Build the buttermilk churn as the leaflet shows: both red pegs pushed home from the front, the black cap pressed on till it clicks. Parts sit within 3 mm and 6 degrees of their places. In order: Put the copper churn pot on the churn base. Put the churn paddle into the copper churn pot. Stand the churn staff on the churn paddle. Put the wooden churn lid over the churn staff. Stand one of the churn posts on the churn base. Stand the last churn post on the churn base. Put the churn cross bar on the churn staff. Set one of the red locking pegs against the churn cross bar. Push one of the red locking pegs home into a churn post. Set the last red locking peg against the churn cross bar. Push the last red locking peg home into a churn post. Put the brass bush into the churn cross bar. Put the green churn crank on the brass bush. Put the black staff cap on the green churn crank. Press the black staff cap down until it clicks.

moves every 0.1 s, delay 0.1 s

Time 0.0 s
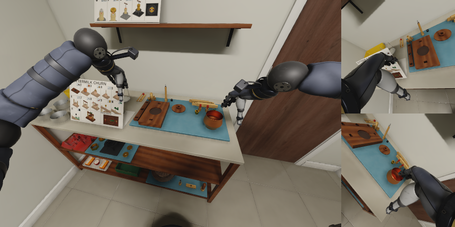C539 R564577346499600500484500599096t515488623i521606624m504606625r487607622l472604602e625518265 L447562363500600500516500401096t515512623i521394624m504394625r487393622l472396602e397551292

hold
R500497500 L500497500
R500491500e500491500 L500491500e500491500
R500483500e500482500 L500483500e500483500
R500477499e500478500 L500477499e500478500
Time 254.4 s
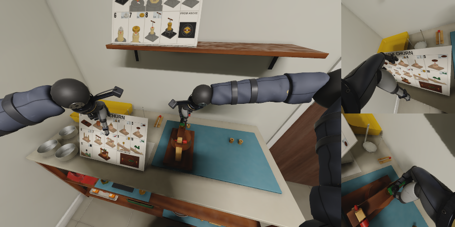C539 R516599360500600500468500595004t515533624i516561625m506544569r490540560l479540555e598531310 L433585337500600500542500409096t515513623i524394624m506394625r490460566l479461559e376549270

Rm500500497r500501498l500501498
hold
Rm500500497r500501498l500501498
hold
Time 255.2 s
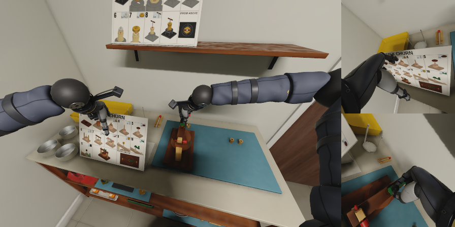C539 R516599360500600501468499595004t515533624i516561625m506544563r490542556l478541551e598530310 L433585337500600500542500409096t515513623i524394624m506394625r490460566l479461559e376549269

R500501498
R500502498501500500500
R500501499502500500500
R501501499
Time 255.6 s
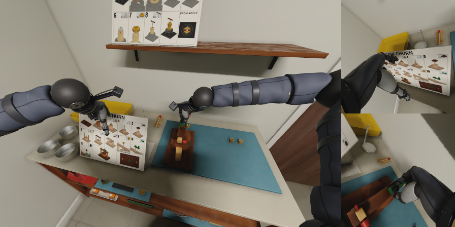C539 R516600359499600503468497595005t515533624i516561625m506545563r490542556l478541551e599531309 L433585337500600500542500409096t515513623i524394624m506394625r490460566l479461559e376549270

R501501499
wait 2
Rt501508498i501492498
Rt500499500i500499500
Rt500498500i500501500
Rt500498500i500503500
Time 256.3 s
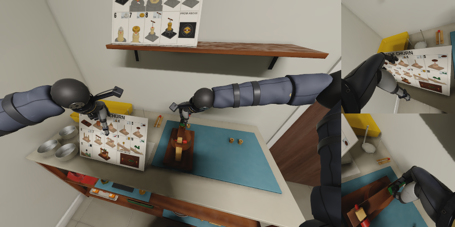C539 R516600359499600504468496595007t515532624i516562625m506545563r490542556l478541551e599531309 L433585337500600500542500409096t515513623i524394624m506394625r490460566l479461559e376549270

R500501500t500497500i500504500
Rt500495500i500505500m500500502r500499502l500499501
Rm500499507r501497503l501497503
Rt500497500m500498507r500498506l501498505
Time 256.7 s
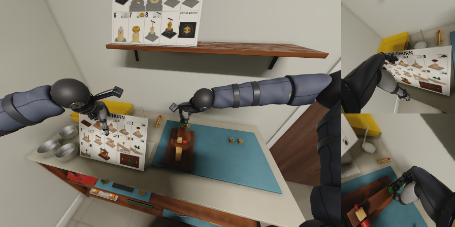C539 R516600359499600504468496595013t515528624i516567625m506545564r490542557l478541551e599531309 L433585337500600500542500409096t515513623i524394624m506394625r490460566l479461559e376549269

Rt500498500i499501500m500499507r500499504
Rm500500502r500500503
Rm500500502r500500502l500500502
Rm500500502r500500502
Rr500500502l500500502
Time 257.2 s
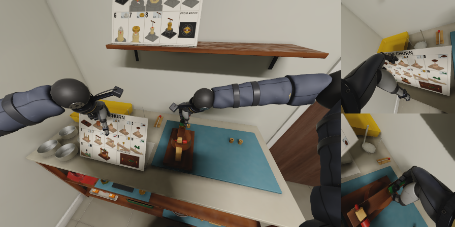C539 R516600359499600504468496595016t515525624i515569625m506543572r490540563l478539557e599531309 L433585337500600500542500409096t515513623i524394624m506394625r490460566l479461559e376549269

Rm500500502r500500502
R500496500m500501502r500500502l501500502
R500489500
R500485499502500501500r500500501
R501487498505500502500
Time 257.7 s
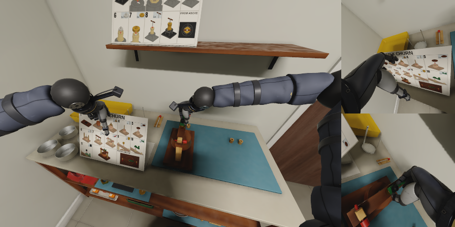C539 R516598359499600504468496595016t515525624i515569625m507543574r490540565l479539559e599530309 L433585337500600500542500409096t515513623i524394624m506394625r490460566l479461559e376549269

R501490498507500502500
R502494498509500503500
R502496498509500503500
R501498498507500503500e506502496
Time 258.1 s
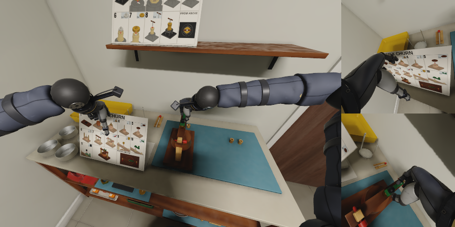C539 R516594359496599512469487594016t515525624i515569625m507544574r490540566l479539559e603531307 L433585337500600500542500409096t515513623i524394624m506394625r490460566l479461559e376549270

R500498499505500502500
hold
hold
hold
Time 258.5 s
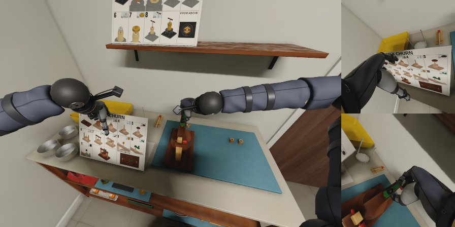C539 R517592358493597522469477592016t515525624i515569625m507544574r490540566l479539559e604531305 L433585337500600500542500409096t515513623i524394624m506394625r490460566l479461559e376549270

Rt504501501i500504501m500500501
Rt528515498i499521500m499502517r500499504l500500501
R500500499t547534485i503549491m497527544r498509534l500500514
Rt546552468i508562477m495579544r494550554l492520540
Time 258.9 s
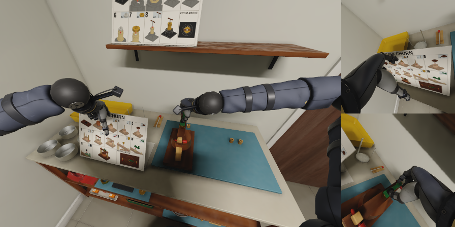C539 R517592358493597522469477592016t533532624i514583626m506544586r490539569l479539560e604531305 L433585337500600500542500409096t515513623i524394624m506394625r490460566l479461559e376549270

Rt520559457i510546476m499605507r493594532l483563537
Rt494548462i509524481r494594495l479581509
Ri505509491l488557489
Rt490508495i501500500m501506494r500515489l498520488
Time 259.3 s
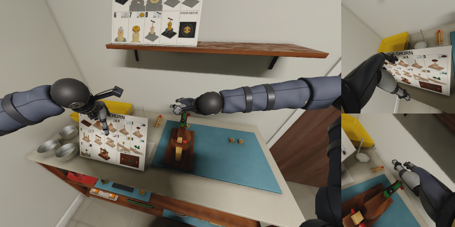C539 R517592358493597522469477592031t564598577i525639601m504649607r483635607l460609598e604531305 L433585337500600500542500409096t515513623i524394624m506394625r490460566l479461559e376549269

Rt497493506i494477519m500478515r500495504
Rt495478513i491444529m499430519r502456520l502483510
Rt485465512i492421521m501402486r505413502l511441507
Rt472457502i498432506m502422457r507413464l516426479
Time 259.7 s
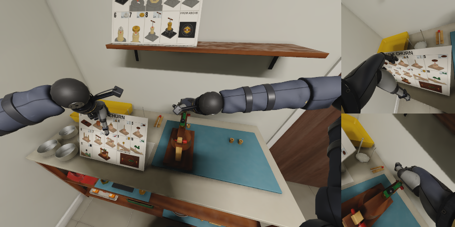C539 R517592358493597522469477592000t554588585i518603625m503601625r483613617l462605598e604531305 L433585337500600500542500409096t515513623i524394624m506394625r490460566l479461559e376549270

Rt472464494i501461497m503464457r506447450l513446461
Rt482477494m501492480l508481466
Rt492491497i500497499m500498493l503498486
Rt497498497i500497499m500500495r500500494l501500494
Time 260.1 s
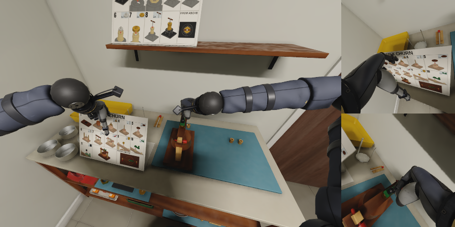C539 R517592358493597522469477592000t527548585i517551626m506543579r490540572l477538566e604531305 L433585337500600500542500409096t515513623i524394624m506394625r490460566l479461559e376549270

R500501500t498498499l500501496
R500504500t498498499
R500506501t499499498
R499506501t499500498
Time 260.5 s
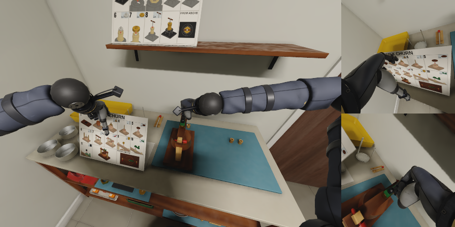C539 R517594358493597522469477592000t523544582i517548624m506543574r490540566l477539560e604532306 L433585337500600500542500409096t515513623i524394624m506394625r490460566l479461559e376549270

R499506500t499501499
R500507500
R500508500
R501509499t499500500
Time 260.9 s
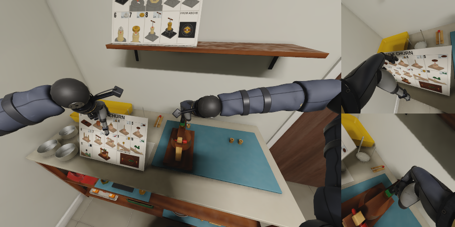C539 R516596359493597522469477592000t522544581i517547624m506543574r490540566l477539560e604533307 L433585337500600500542500409096t515513623i524394624m506394625r490460566l479461559e376549270

R502512499
R502515500
R502516500i500502501
hold
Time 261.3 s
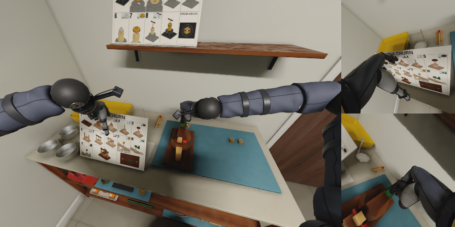C539 R516596359492597524469475592000t521544581i517548624m506543574r490540566l477539560e604534308 L433585337500600500542500409096t515513623i524394624m506394625r490460566l479461559e376549270

hold
Ri500499500
Ri500498499
Ri500497499
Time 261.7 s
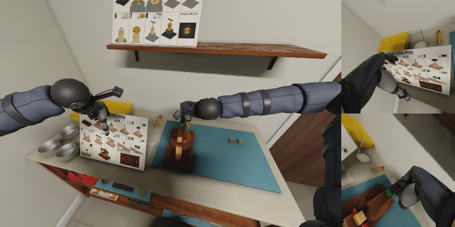C539 R516596359492597524469475592000t521544581i517550625m506543574r490540566l477539560e604535308 L433584337500600500542500409096t515513623i524394624m506394625r490460566l479461559e376549271

Ri500499500
hold
R502512500
R502507501
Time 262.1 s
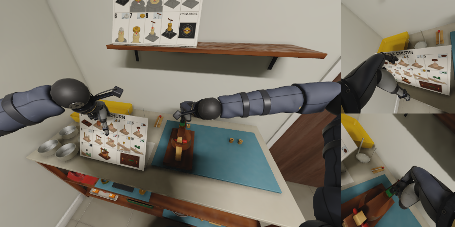C539 R516596359492597524469475592000t521544581i517549625m506543574r490540566l477539560e604535308 L433584337500600500542500409096t515513623i524394624m506394625r490460566l479461559e376549271

R502502501i500498499
R502497501e499493498
R501492500
R500488500i500499500
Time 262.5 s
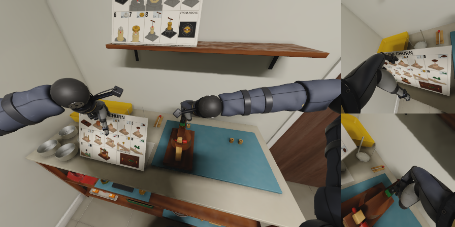C539 R517595358493597522469477592000t521544581i517547624m506543574r490540566l477539560e604533306 L433584337500600500542500409096t515513623i524394624m506394625r490460566l479461559e376549269

R500491499i500501500
hold
hold
Ri500502501
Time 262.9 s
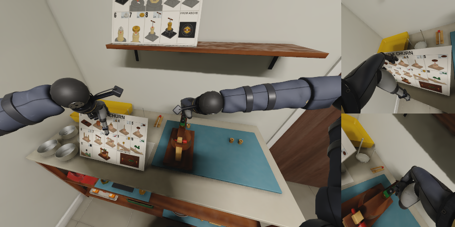C539 R517592358493597522469477592000t521544581i518546624m506543574r490540566l477539560e604531305 L433584337500600500542500409096t515513623i524394624m506394625r490460566l479461559e376549270

R500500500i500502501
R500497500
R500490500
R500484500
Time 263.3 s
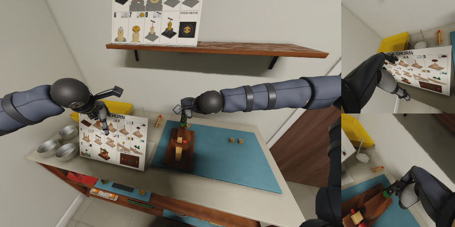C539 R517591358493597522469477592000t521544581i518547624m506543574r490540566l477539560e604531305 L433584337500600500542500409096t515513623i524394624m506394625r490460566l479461559e376549270

R500483500
R500486500
R500492500
hold
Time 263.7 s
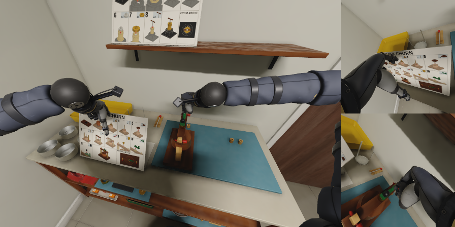C539 R516584358493597522469477592000t521544581i518547624m506543574r490540566l477539560e605528304 L433584337500600500542500409096t515513623i524394624m506394625r490460566l479461559e376549270

hold
hold
Rt500501504i499505502
Rt499496522i497521504
Rt497476540i497541503l501500500
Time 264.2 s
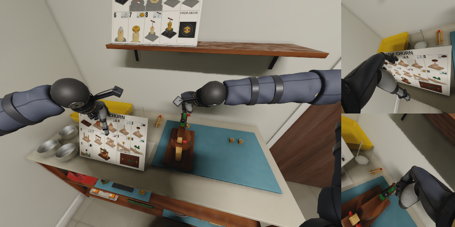C539 R517584358493597522469477592000t521544581i518548625m506543574r490540566l477539560e605528303 L433584337500600500542500409096t515513623i524394624m506394625r490460566l479461559e376549269

Rt495452537i498545500
Rt496450519i500539495l501500500
Rt498470504l501500500
Rt499487499
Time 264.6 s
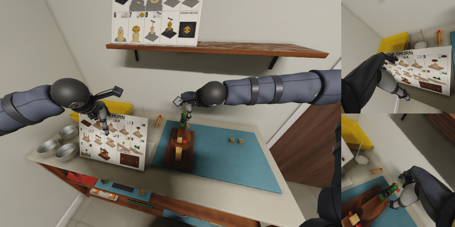C539 R517584358493597522469477592059t516497625i515598626m506543574r490540566l478539560e605528303 L433584337500600500542500409096t515513623i524394624m506394625r490460566l479461559e376549269

Rt499494499
Rt500496499
Rt500509501i500495500
Rt500512501i500489500
Rt500511501
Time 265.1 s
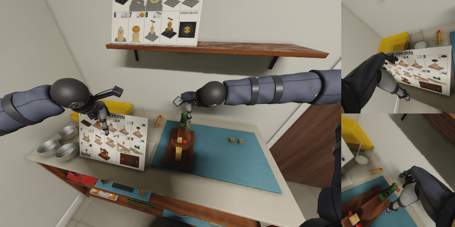C539 R517584358493597522469477592061t515494624i515596626m506543574r490540566l479539560e605528303 L433584337500600500542500409096t515513623i524394624m506394625r490460566l479461559e376549269

Rt500511500
Rt500511500i500492499
Rt500511500i500488500
Rt500511500i500488500
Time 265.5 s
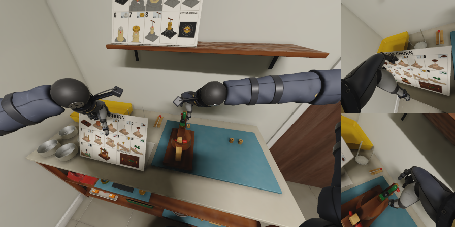C539 R517584358493597522469477592041t515508625i515585625m506543574r490540566l479539560e605528303 L433584337500600500542500409096t515513623i524394624m506394625r490460566l479461559e376549270

Rt500510500i500488500
Rt500509500i500490500
Rt500509500i500495500
Rt500500499i500498500
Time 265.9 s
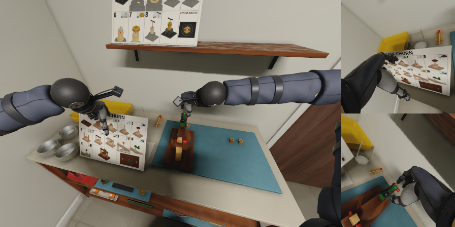C539 R517584358493597522469477592022t515520625i515571625m506543574r490540566l479539560e605528303 L433584337500600500542500409096t515513623i524394624m506394625r490460566l479461559e376549270

Rt501510497i501487497m500500498r500500498l500500498
Rt500500499i500499500m500501500r500501500l501500500
Rt501511498i501491498m500500499r500500499l500500499
Rt499496501i499504501m500500501r500500501l500500501
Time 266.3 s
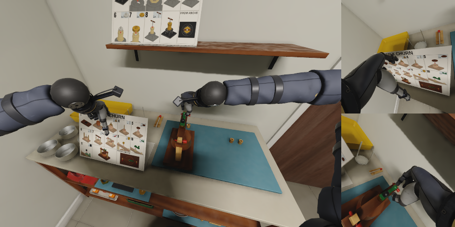C539 R517584358493597522469477592012t516526623i516564624m506544573r490540565l479539559e605528303 L433584337500600500542500409096t515513623i524394624m506394625r490460566l479461559e376549270

Rt500505500i500494499m500500499r500500499l500500499
Rt499496501i499506501m500500501r500500501l500500501
Rt500498501
hold
hold
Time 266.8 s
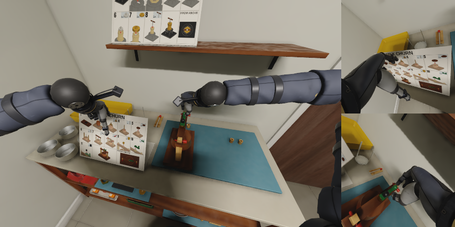C539 R517584358493597522469477592014t515526624i515567625m506544574r490540566l478539560e605528303 L433585337500600500542500409096t515513623i524394624m506394625r490460566l479461559e376549270

hold
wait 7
R500500500499500500500
R500501500498500499500
R500502501497500499500
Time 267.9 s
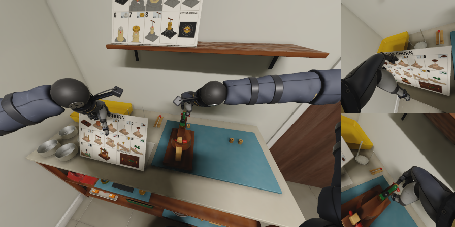C539 R517584358493598521469478593016t515525624i515569625m506544574r490540566l478539560e605528303 L433584337500600500542500409096t515513623i524394624m506394625r490460566l479461559e376549270

R499503501497500499500
R499503501496500499500e495494501
R499503501496500499500e495494501
R499502501497500499500e496498502
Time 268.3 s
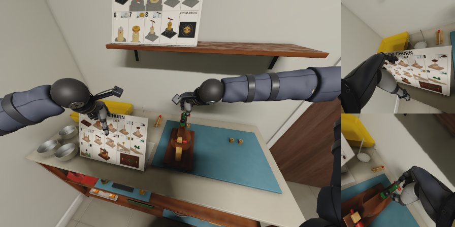C539 R516585359495599515469484594016t515525624i515569625m506544574r490540566l478539560e603527304 L433585337500600500542500409096t515513623i524394624m506394625r490460566l479461559e376549269

R500503501497500499500
R500502501496500499500
R499503501496500498500
R499503501497500498500
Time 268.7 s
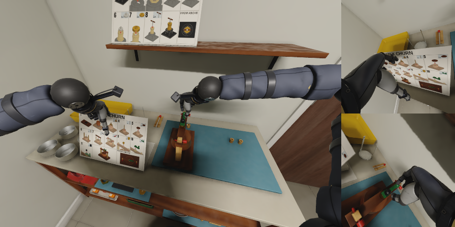C539 R516587359496599510469489594016t515525624i515569625m506544574r490540566l478539560e602526305 L433584337500600500542500409096t515513623i524394624m506394625r490460566l479461559e376549269

R499502502497500499500
R500502501496500499500
R500503501496500499500
R499503501497500499500
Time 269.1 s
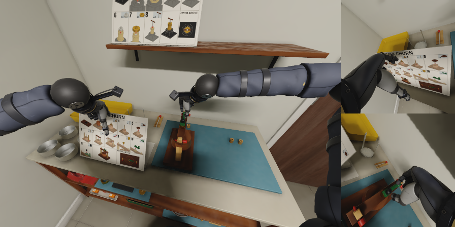C539 R516588359499600505468495595016t515525624i515569625m506544574r490540566l478539560e600526306 L433585337500600500542500409096t515513623i524394624m506394625r490460566l479461559e376549270

R499503501497500499500
R500504501497500499500
R500509501
R500513500
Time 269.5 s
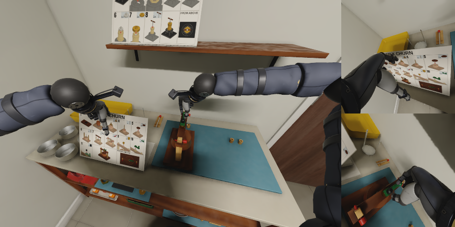C539 R516590360500600500468500595016t515525624i515569625m506544574r490540566l478539560e599526307 L433585337500600500542500409096t515513623i524394624m506394625r490460566l479461559e376549270

R500515500
R500515500
R500515499
R500512499e499502502
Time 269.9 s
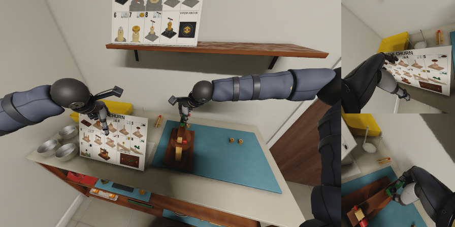C539 R516596360500600500468500595016t515525624i515569625m506544574r490540566l478539560e598529309 L433585337500600500542500409096t515513623i524394624m506394625r490460566l479461559e376549269

R500506500
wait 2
Rt500502500i500499500
Rt500506500i500496500
hold
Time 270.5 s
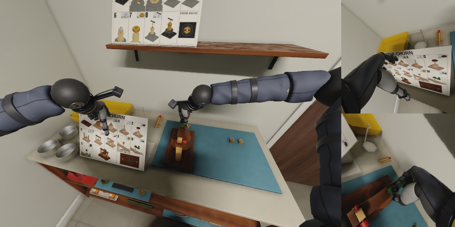C539 R516599360500600500468500595016t515525624i515569625m506544574r490540566l478539560e598530310 L433585337500600500542500409096t515513623i524394624m506394625r490460566l479461559e376549270

Rt500505500i500496500
Rt500504500i500496500
Rt500504500i500496500
Rt500501500i500499500
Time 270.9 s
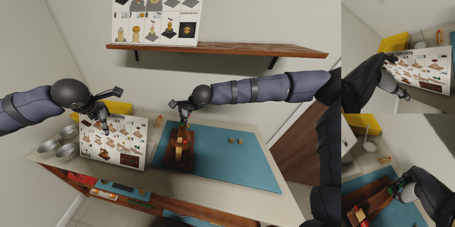C539 R516599360500600500468500595008t515531625i515564625m506544574r490540566l478539560e598530310 L433585337500600500542500409096t515513623i524394624m506394625r490460566l479461559e376549270

Rt501507498i501494498m500500499r500500499l501500499
Rt501513496i502488496m500500497r500500497l501500497
Rt501517494i502484494
Ri502485495m500500497r500500497l501500497
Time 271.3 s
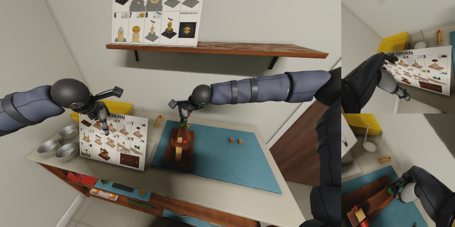C539 R516599360500600500468500595005t515533624i516562625m506544573r490540565l479539559e598530309 L433585337500600500542500409096t515513623i524394624m506394625r490460566l479461559e376549270

Ri503485495m500500497r500500497l501500497
Rt502516495m500500497r500500497
Rm500500497r500500497l500500498
Ri501484495m500500497r500500497l500500498
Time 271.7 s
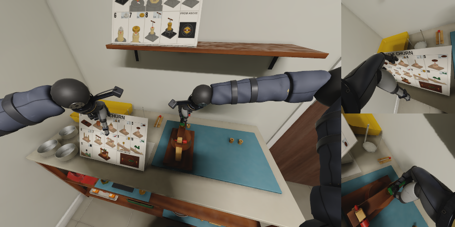C539 R516599360500600500468500595004t515534624i516562625m506544570r490540561l479539555e598530309 L433585337500600500542500409096t515513623i524394624m506394625r490460566l479461559e376549270

R500499500
Rm500500497r500501498l500501498
hold
hold
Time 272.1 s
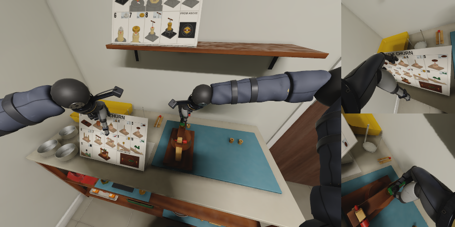C539 R516599360500600500468500595004t515534624i515562625m506544566r490540558l479540553e598530309 L433585337500600500542500409096t515513623i524394624m506394625r490460566l479461559e376549270

R501500500m500501498r499501499l500501499
R501501499501500501500
hold
R500501499501500501500r500501499l500501499
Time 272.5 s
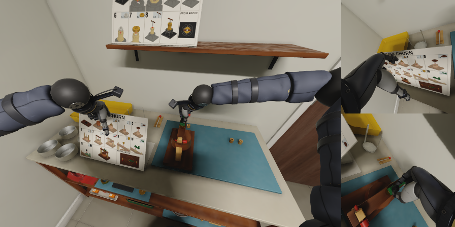C539 R516599360500600501468499595005t515533624i515562625m507545563r490541557l478541551e598530309 L433585337500600500542500409096t515513623i524394624m506394625r490460566l479461559e376549270

R500501499501500501500
R501501499501500501500
R501501499501500501500
R500501499501500501500
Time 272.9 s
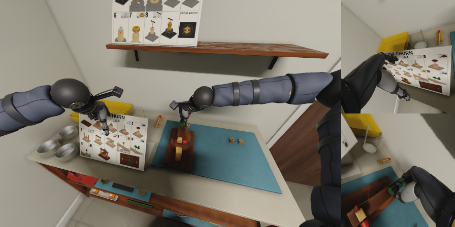C539 R516599359498600502468497595005t515534624i515562625m507545563r490542556l478542551e599531309 L433585337500600500542500409096t515513623i524394624m506394625r490460566l479461559e376549269

R500501499501500501500
R500501499501500500500
R500501499501500500500
hold
